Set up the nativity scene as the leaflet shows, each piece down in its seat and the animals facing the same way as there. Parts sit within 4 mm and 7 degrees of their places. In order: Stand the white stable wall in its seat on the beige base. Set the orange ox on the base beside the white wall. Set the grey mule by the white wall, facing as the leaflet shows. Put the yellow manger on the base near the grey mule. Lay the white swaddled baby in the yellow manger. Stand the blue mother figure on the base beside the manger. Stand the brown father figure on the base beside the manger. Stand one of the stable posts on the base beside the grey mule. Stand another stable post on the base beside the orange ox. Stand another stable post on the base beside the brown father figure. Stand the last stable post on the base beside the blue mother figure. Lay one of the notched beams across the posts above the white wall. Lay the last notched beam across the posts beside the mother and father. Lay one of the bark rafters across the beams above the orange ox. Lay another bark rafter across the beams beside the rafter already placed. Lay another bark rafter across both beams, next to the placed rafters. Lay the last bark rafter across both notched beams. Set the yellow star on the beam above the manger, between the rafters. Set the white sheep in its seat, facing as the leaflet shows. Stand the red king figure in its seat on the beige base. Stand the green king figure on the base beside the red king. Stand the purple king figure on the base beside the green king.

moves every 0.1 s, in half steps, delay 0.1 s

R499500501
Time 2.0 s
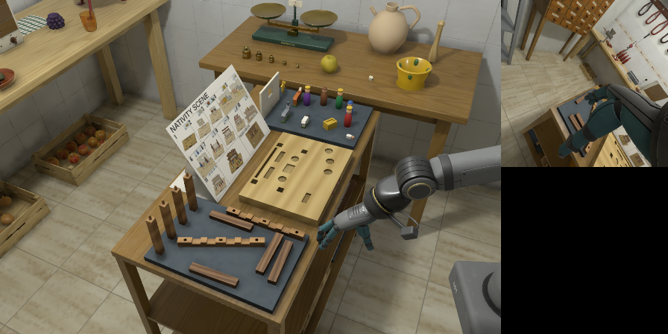C542 R543686397500600500400500510081t513490603i518589604m503590605e646625392

B501498499
B503492497
B506484493
B508475490
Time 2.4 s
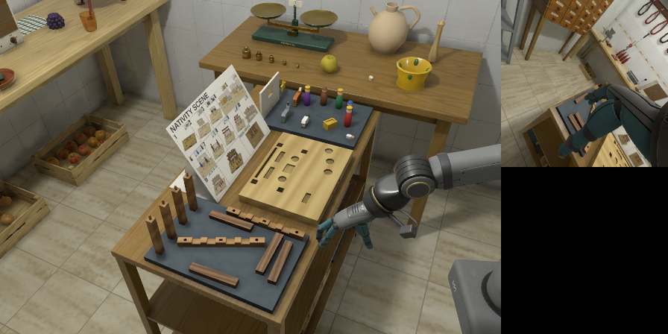C542 R542686399500600500401500510081t513490603i518589604m503590605e645625393

B511467486
B514460483
B517453480
B518446477
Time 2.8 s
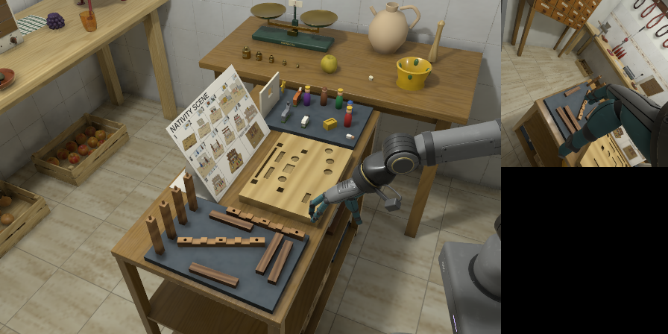C542 R539686418500600500401500514081t513490603i518589604m503590605e643625406

B520440475
B521436473
B523432471
B523429470
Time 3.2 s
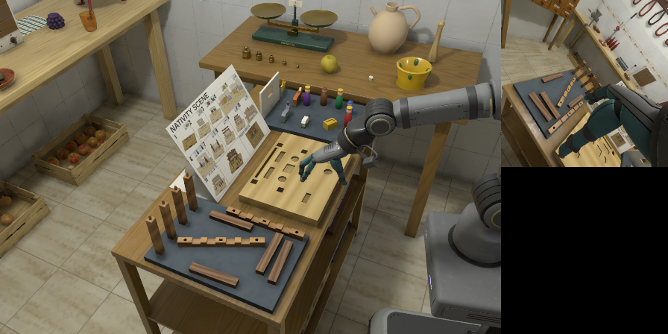C542 R536686451500600500402500521081t513490603i518589604m503590605e639625431

B524427469
B524427469
B524427469
B524429470
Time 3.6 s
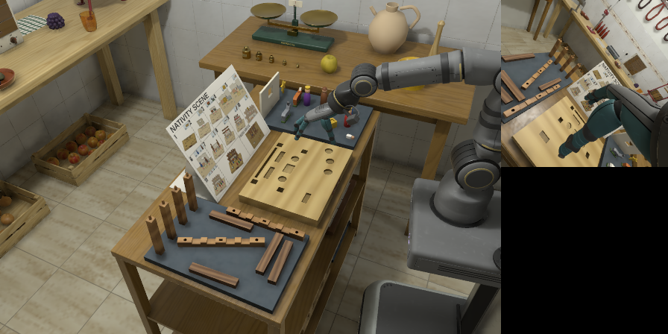C542 R536686492500600500405500530081t513490603i518589604m503590605e636625462

B523431471
B522434472
B520438474
B519444476
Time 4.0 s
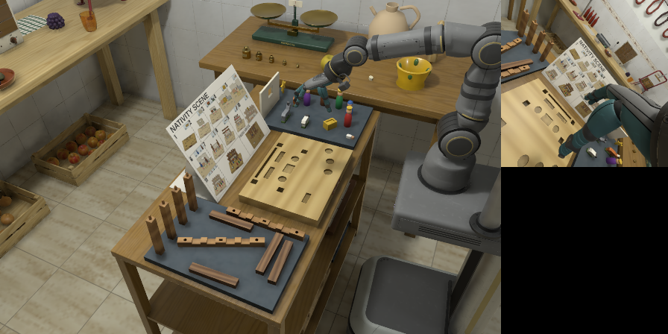C542 R539686530500600500407500537081t513490603i518589604m503590605e636625492

B517450478
B515457481
B513464485
B510472488
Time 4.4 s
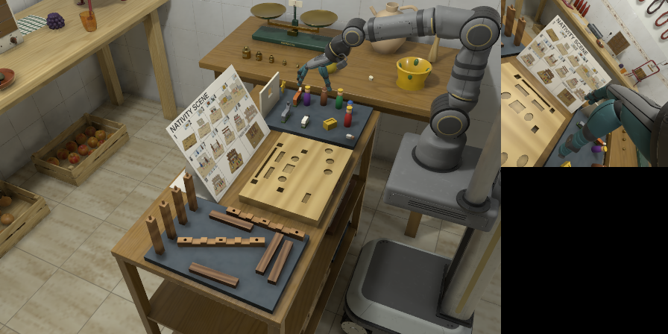C542 R542686557500600500410500543081t513490603i518589604m503590605e638625515

B507480491
B504488495
hold
hold
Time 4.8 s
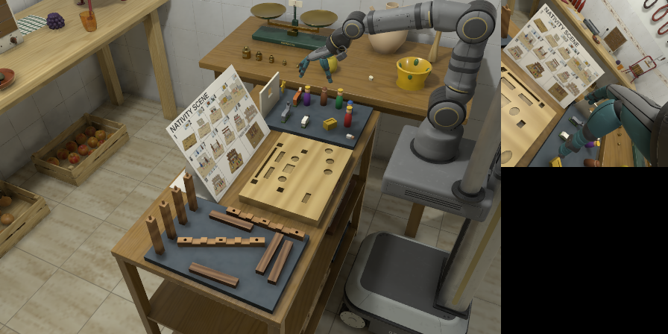C542 R544686567500600500410500545081t513490603i518589604m503590605e639625525

hold
B501496500
B504485500
B507470499
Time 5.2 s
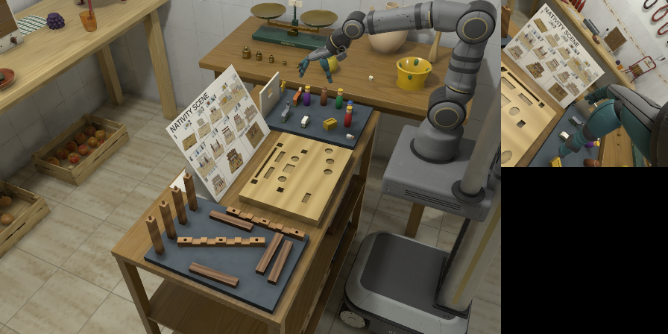C542 R544686567500600500410500545081t513490603i518589604m503590605e639625525

B509460499
B509460499
B507471500
hold
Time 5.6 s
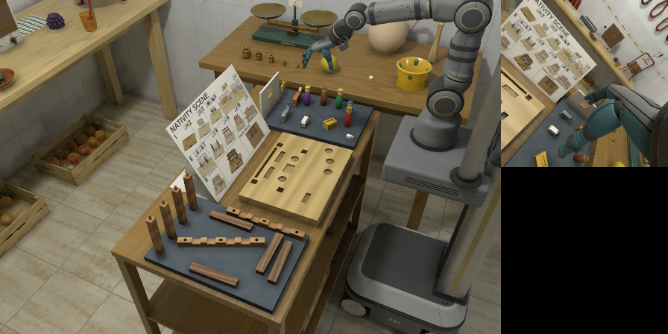C542 R548686583500600500411500545081t513490603i518589604m503590605e642625539

hold
hold
hold
hold
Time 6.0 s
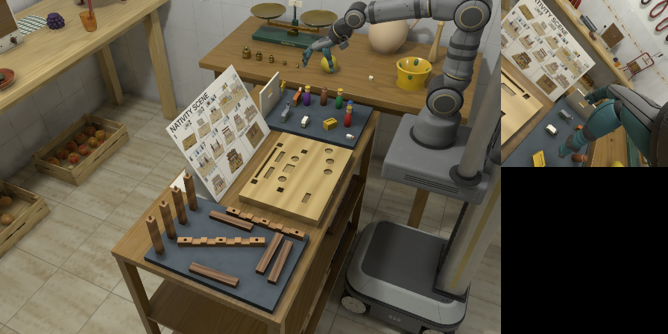C542 R548686583500600500411500545081t513490603i518589604m503590605e643625542

R492506512500498500500t500504501i500496501m500496500
R481514522500496500500t500510501i500490501m500490500
R460530545500494500500t500511501i500488501m500488500
R442544563500494500500t500513500i500488500m500488500
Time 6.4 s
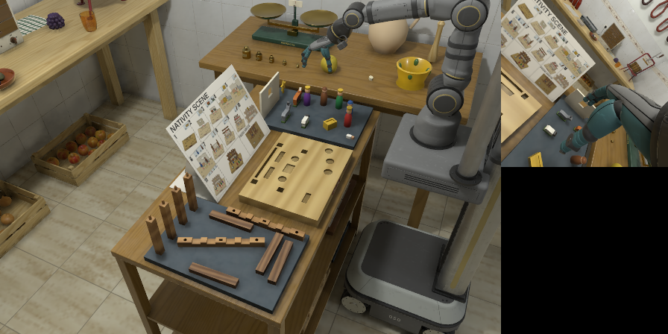C542 R547687585500600500410500544074t513496605i518582606m503583605e641625543

R431554578500494500500t500511500i500489500m500488500
R426558584500494500500t500511500i500489500m500488500
R425560586t500513500i500489500m500488500
R422560587499496502500t500504500i500496500m500495500
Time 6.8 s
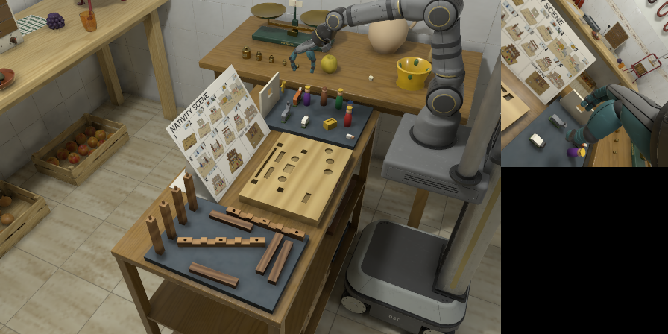C542 R535696598501600500408501540046t513509605i518568606m503569605e626627549

R422560587501496503500t500505500i500498500
R422560587501494503500t500500499i500497500m500498500
R424562587t500504500i500495500m500495500
R425562586499494502500t500504500
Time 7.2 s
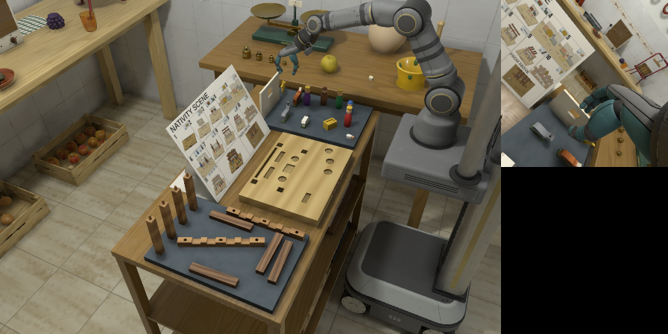C542 R522706612501600500407501537036t513515604i518563606m503564605e610635560

R430560579t500501500i500499500m500499500
R438556568501494503500t500505499i500495499m500498499
R460544545t500501500i500499500m500499500
R480530523t500503500i500497500m500498500
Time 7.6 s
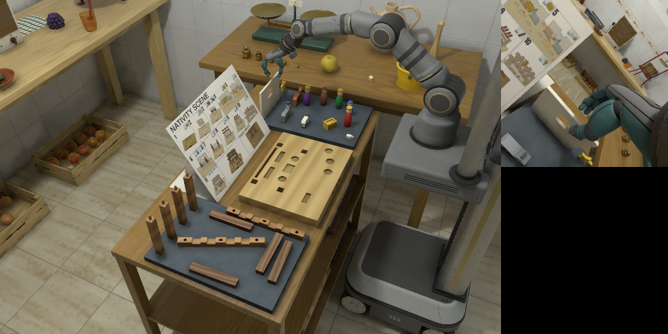C542 R510716625501600499406501535028t513519604i518558605m504560605e597651571

R494514508t500507499i500496499m500497500
Rt500500501i500501500m500500501
Rt500498500m500501500
hold
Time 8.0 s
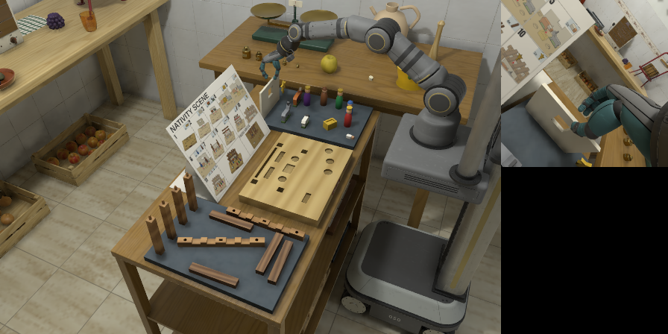C542 R509719627500600500406500534023t513522604i518557605m504559606e595656574

Rt500498500i500502500
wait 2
R496508498
R495520497
R493534496
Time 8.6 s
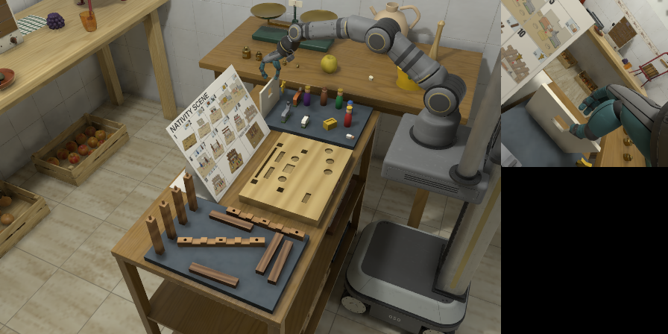C542 R509719627500600500406500534028t513519604i518560605m504560605e595656574

R496542498
R498536499
R500524500
hold
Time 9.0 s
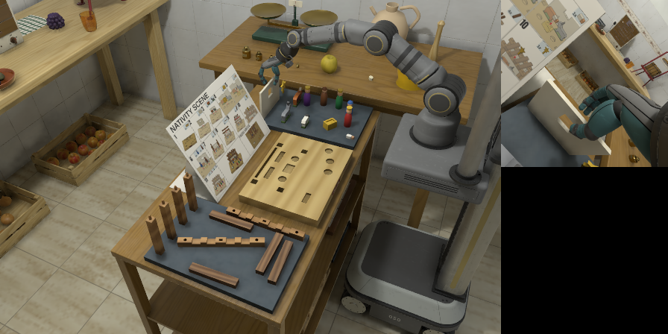C542 R508726626500600500406500534028t513519604i518560605m504560605e594658575

hold
R502500501
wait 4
Rt500503500i500498500m500497500
Rt500505500i500495500m500495500
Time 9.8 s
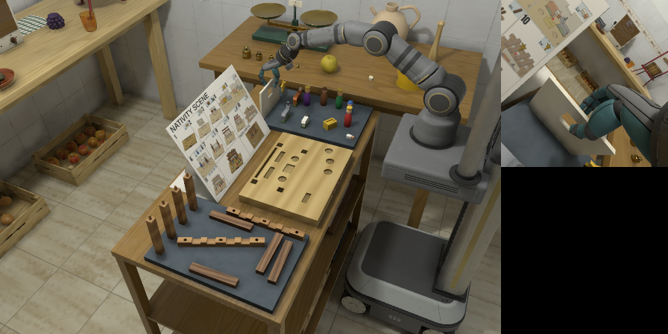C542 R508727626500600500406500534028t513519604i518560605m504560605e594658575

Rt500505500
Rt500505500i500495500m500495500
Rt500504500i500495500m500495500
Rt500504500i500495500m500495500
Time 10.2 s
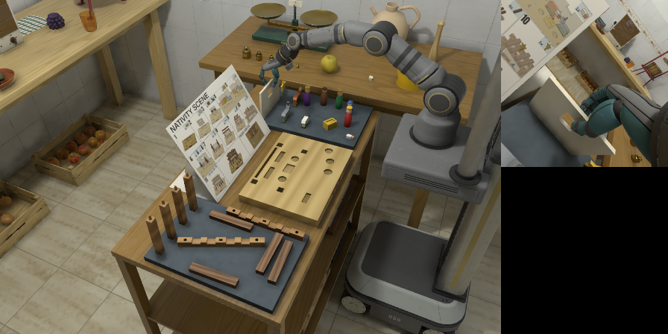C542 R508727626500600500406500534017t513524604i518554605m504554605e594658575

Rt500504500i500495500m500495500
Rt500504500i500495500m500495500
Rt500504500i500495500m500495500
Rt500504500i500495500m500495500
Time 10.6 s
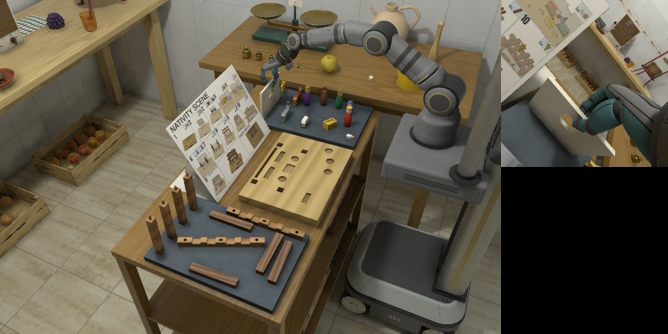C542 R508727626500600500406500534007t513529605i518549606m504548605e594658575

Rt499500500i500499500m500495500
Rt500504499i500497499m500499499
R500500500t500505498
Rm500501499
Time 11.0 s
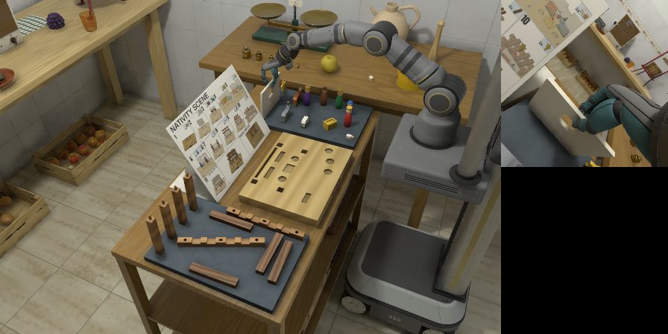C542 R508727626500600500406500534005t513528605i518547606m503545606e594658575

R500498500
R500492500m500499500
R500480500
R500454500
R502426501
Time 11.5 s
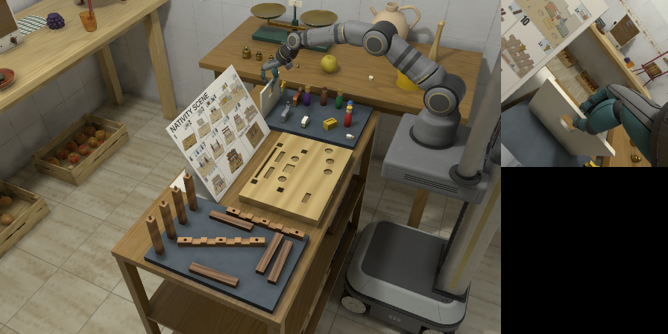C542 R508726626500600500406500534005t513529604i518547606m503547606e594658575

R501394498
R502372496
R501360489
R501360480
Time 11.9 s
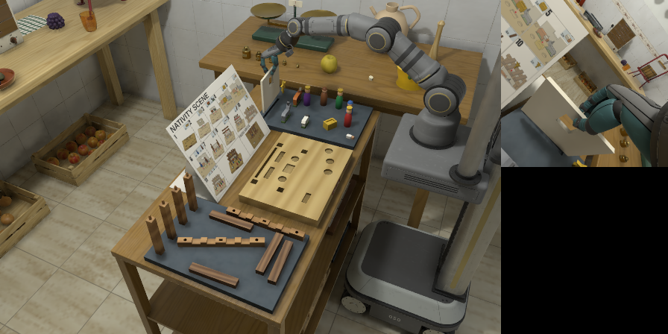C542 R508711626500600500406500534005t513529604i518547606m503547606e595654573

R499366462
R498376441
R495394415
R495414395
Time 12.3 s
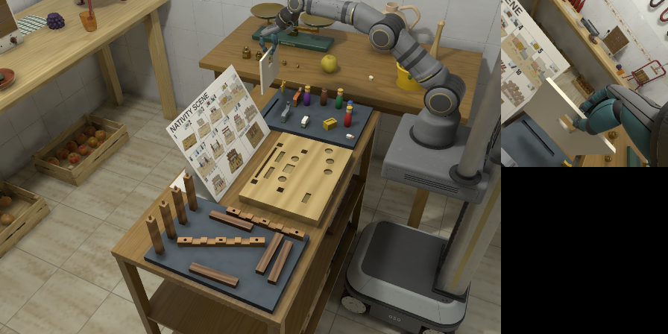C542 R507688621500600500406500534005t513529604i518547606m503547606e597650569

R494438379
R495454369
R493470363
R492482361498500499500
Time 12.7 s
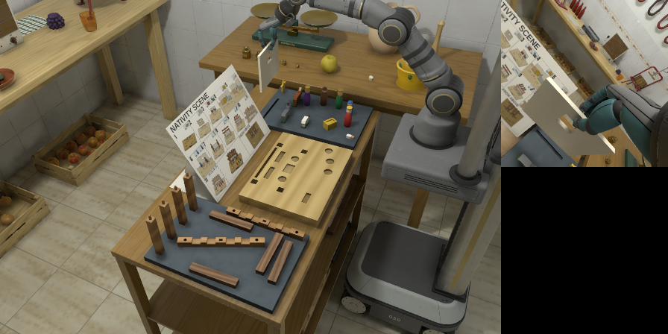C542 R506676601500600500406499534005t513529604i518547606m503547606e601641559

R492492361
R494500361
R494510361
R493520363
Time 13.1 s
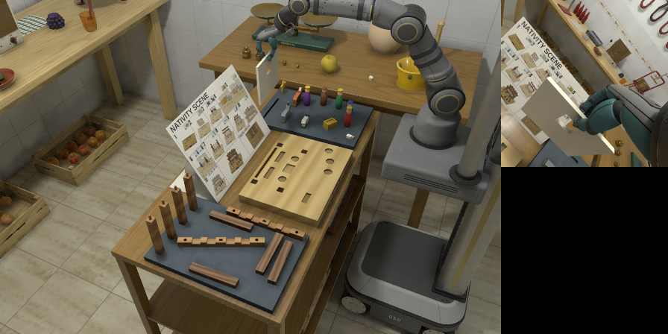C542 R505674577500600500406500535005t513529604i518547606m503547606e605636548

R493536368
R494552375t501503500m500498499
R495576393498500499500
R496598413
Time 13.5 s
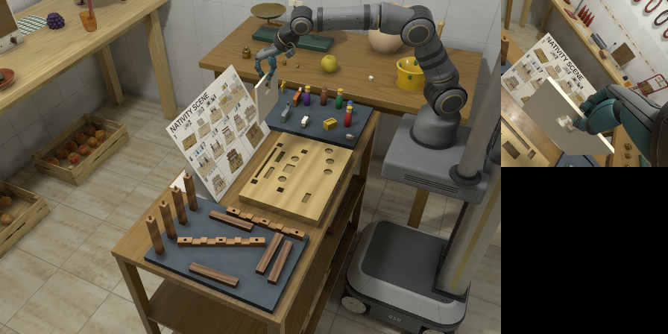C542 R504679554500600500406500534005t513529604i518547606m503547606e608634541

R497618443
R500628464
R501632485
R501624494
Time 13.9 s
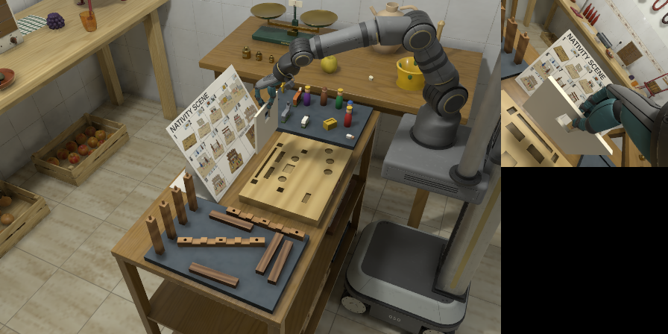C542 R503698542500600499406501535005t513529605i518547606m503546606e606635536

R500594500
R502556501
R502524501
hold
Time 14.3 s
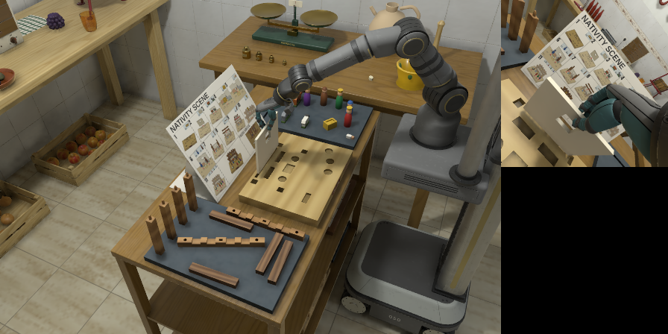C542 R503715541500600499406501534005t513529605i518547606m503546605e601639534

hold
hold
hold
hold
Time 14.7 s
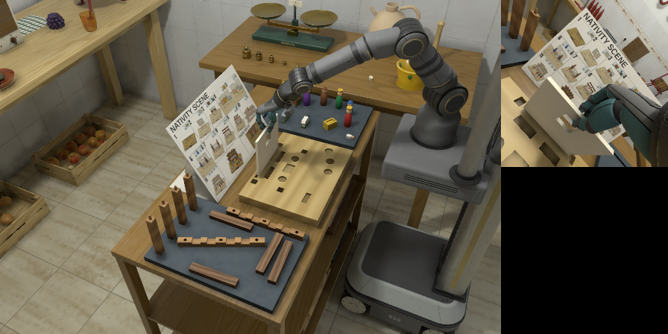C542 R503717541500600499406501534005t513529605i518547606m503546605e601639534

hold
hold
hold
R500496504
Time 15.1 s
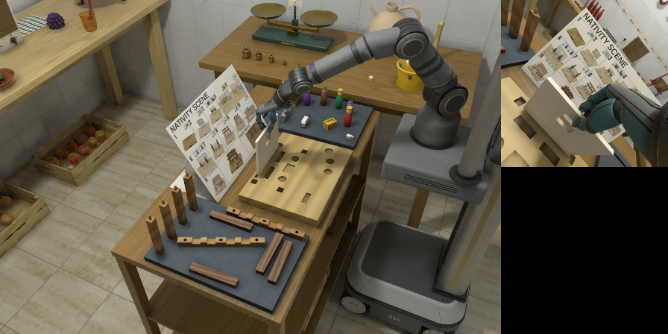C542 R503716541500600499406501534005t513529605i518547606m503546605e601639534

hold
Rt500504498
hold
hold
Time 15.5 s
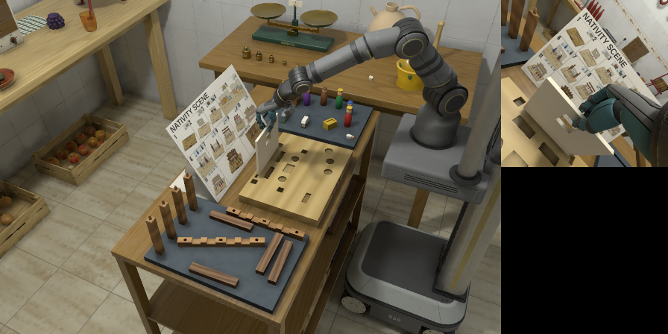C542 R503716541500600499406501535005t513529605i518547606m503546605e601639534

hold
R499502502502502501500
R496506500504504502500
R494510499503504504500
